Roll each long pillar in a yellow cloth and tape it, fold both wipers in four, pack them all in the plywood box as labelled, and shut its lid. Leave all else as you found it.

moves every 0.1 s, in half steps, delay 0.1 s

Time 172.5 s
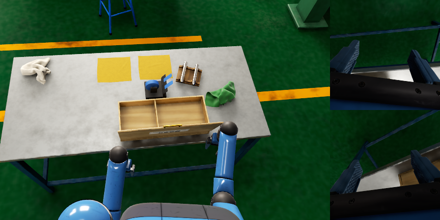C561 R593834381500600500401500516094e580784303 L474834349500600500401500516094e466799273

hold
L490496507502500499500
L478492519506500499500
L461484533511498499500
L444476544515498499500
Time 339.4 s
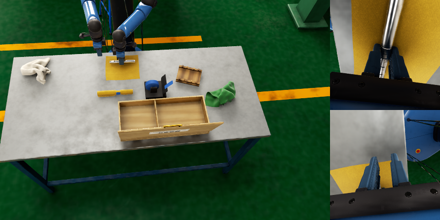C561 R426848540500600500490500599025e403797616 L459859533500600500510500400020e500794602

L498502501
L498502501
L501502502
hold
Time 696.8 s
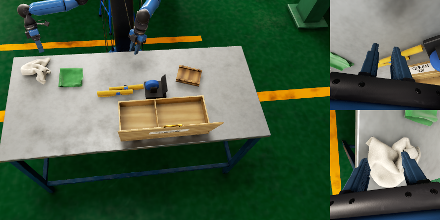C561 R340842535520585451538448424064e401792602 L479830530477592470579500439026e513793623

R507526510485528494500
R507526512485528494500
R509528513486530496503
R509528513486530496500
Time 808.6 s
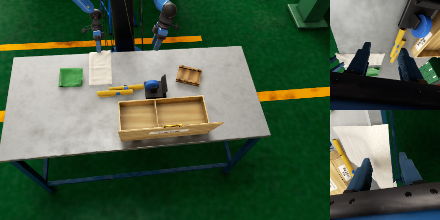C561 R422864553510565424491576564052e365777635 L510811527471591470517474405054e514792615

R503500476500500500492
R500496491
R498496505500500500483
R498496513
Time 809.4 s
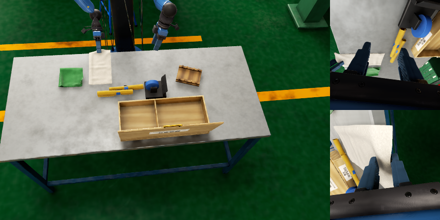C561 R422863554510565424491576564024e364776635 L510812526471591470517474405054e514792615

hold
R500500500
hold
R500500500500500500490
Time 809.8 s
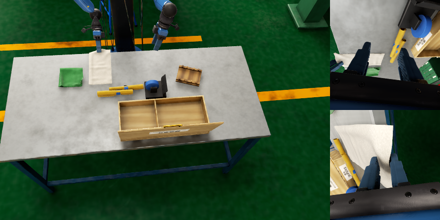C561 R422862554510565424491576564024e363776634 L510812526471591470517474405054e514792615

R499498503500500500490
R498496505500500500494
R500496504
R499496503
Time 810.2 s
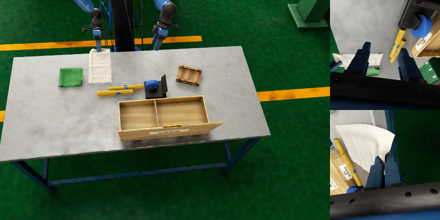C561 R422862555510565424491576564009e361776632 L510812526471591470517474405054e514792615

hold
hold
hold
R501500502
hold
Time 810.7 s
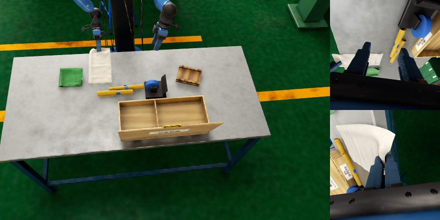C561 R421861555510565424491576564009e360775631 L510812527471591470517474405054e514792615

hold
hold
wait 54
R500498500500500500506
R501498497
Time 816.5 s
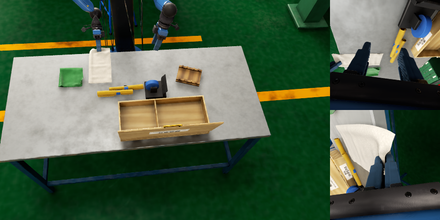C561 R421861555510565424491576564009e360775631 L510812526471591470517474405054e514792615

hold
hold
hold
hold
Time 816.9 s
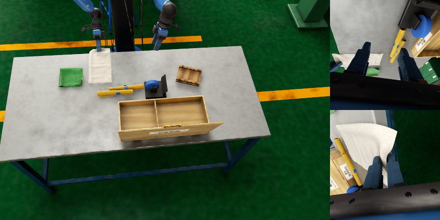C561 R422861555510565424491576564015e361776632 L510812526471591470517474405054e514792615

hold
R499498503499502498486
R498496505
hold
hold
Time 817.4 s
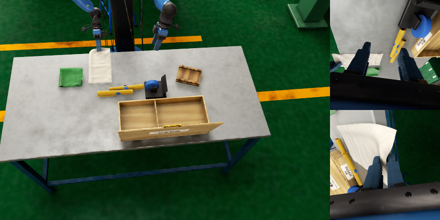C561 R421861555510564424492577564012e359775629 L510812526471591470517474405054e514792615

R500500500
hold
hold
hold
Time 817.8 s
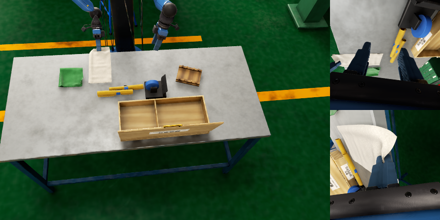C561 R421861555510564424492577564003e359775629 L510812526471591470517474405054e514792615

hold
R501492497502500499500
R502482495504500500500
R500472491505500502500
R501466486507500501500
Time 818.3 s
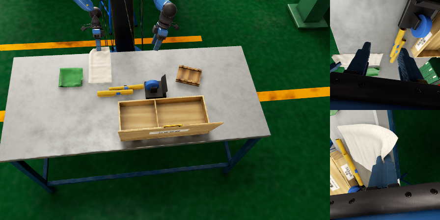C561 R421858554509566426492575566003e362774637 L510812526471591470517474405054e514792615

R502464483510500501500
R501464481513500502500
R502466478514500501500
R503466476517498502500
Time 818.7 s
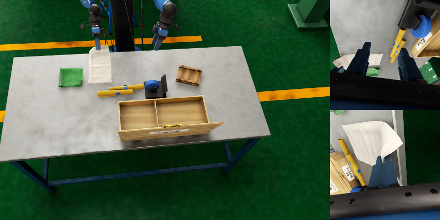C561 R422851551508572431492569572003e376774650 L510811527471591470517474405054e514792615

R503468476520498503500
R505470475519498501500
R505474475519500501500
R505476472520500503500
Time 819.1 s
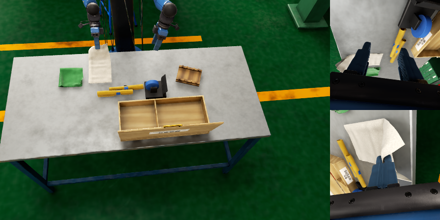C561 R422844545508581442490559580003e387778650 L510812526471591470517474405054e514792615

R504476470521500505500
R503476469522500504500
R502478467522500502500
R502482467522500502500
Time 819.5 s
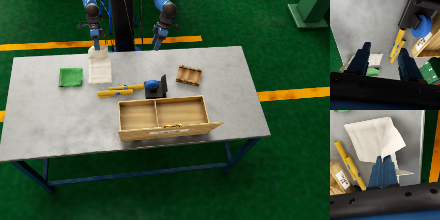C561 R423838538506589455489545588003e395785639 L510812526471591470517474405054e514792615

R504486466522500504500
R506492465522500504500
R505496463522500502500
R503496464522500502500
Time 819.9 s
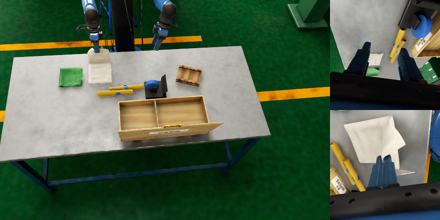C561 R424836531504595470488530595003e402791623 L510812526471591470517474405054e514792615

R505496463522500504500
R504498461522500504500
R504498461522500502500
R505500463520500503500
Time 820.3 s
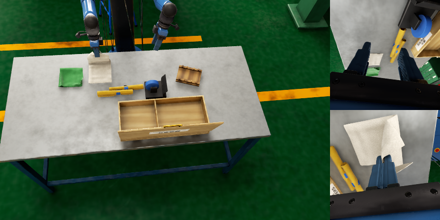C561 R425836522502599486488514598003e406793605 L510812526471591470517474405054e514792615

R504506466520500503500
R504512466520500503500
R504516466520500503500
R504520466520500503500
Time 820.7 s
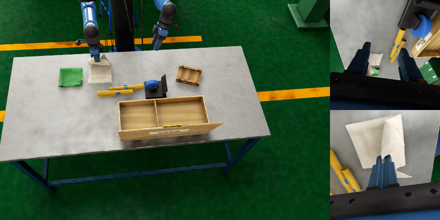C561 R426838515500600502487498599003e410791589 L510812526471591470517474405054e514792615

R503522469519500501500
R504522470517500502500
R503524471517500502500
R504524473514500501500
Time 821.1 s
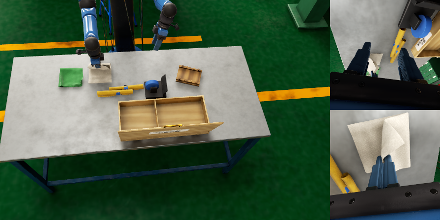C561 R427843508498599516487484598003e413787575 L510812526471591470517474405054e514792615

R502522478510500501500
R501516486507500501500
R501508493
hold
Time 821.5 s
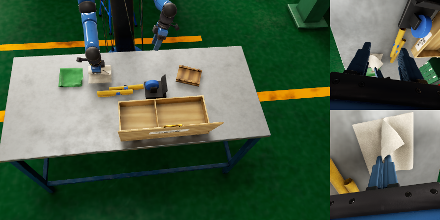C561 R428847503498597524488476596003e414784568 L510812526471591470517474405054e514792615

hold
R501498502
R501498502501500502500
hold
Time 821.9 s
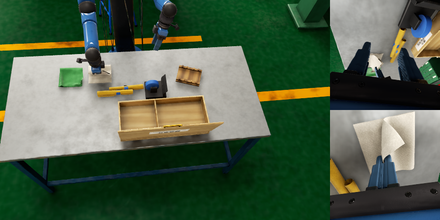C561 R428847503498597523488476596003e414785568 L510812526471591470517474405054e514792615

hold
hold
R501502497504500500500
R501504497510500501500
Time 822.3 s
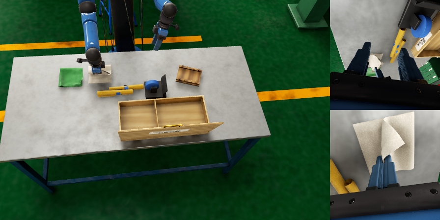C561 R428847503497597524488476596003e414784567 L510812526471591470517474405054e514792615

R502508495515500503500
R502510492520498503500
R502512492520498503500
R502512492519500501500
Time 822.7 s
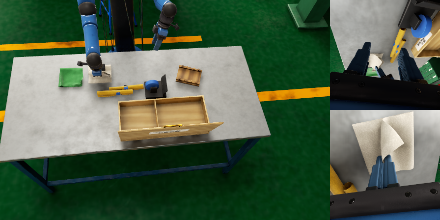C561 R428849502495593536488464592003e416778556 L510812526471591470517474405054e514792615

R502514492515500503500
R502514495511500503500
R502516495507500501500
R501516493
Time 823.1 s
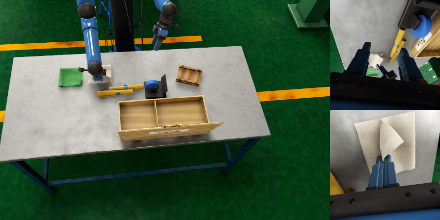C561 R429853501493589546489454588003e418769545 L510812526471591470517474405054e514792615

R501514493
R500512496500500500500
hold
hold
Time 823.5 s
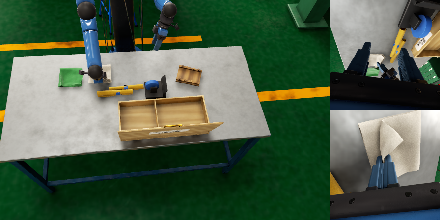C561 R429856499493588547488453587003e419764540 L510812526471591470517474405054e514792615

hold
R500502500497500499510
R501504497493500499519
R502504495490500499500
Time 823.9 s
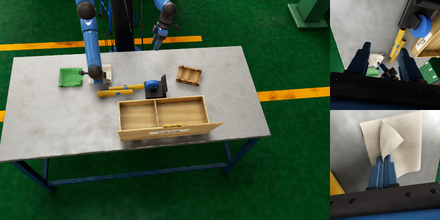C561 R429856499494589545488454588003e419767543 L510812526471591470517474405054e514792615

R501502493487500498529
R500500491486500499500
R500498491486500499523
R501496490487500498500
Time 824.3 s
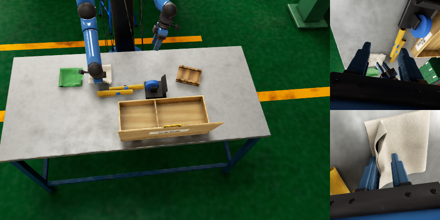C561 R429857497495593536488464592039e417773550 L510812526471591470517474405054e514792615

R501496490487500498504
R502496492488500499500
R501498497491500500500
R501498497
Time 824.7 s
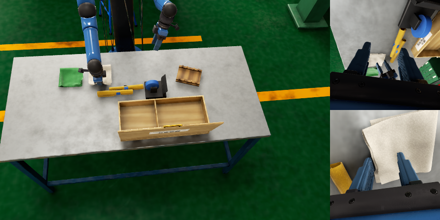C561 R429856495496596527487472595046e417777555 L510812526471591470517474405054e514792615

hold
hold
hold
hold
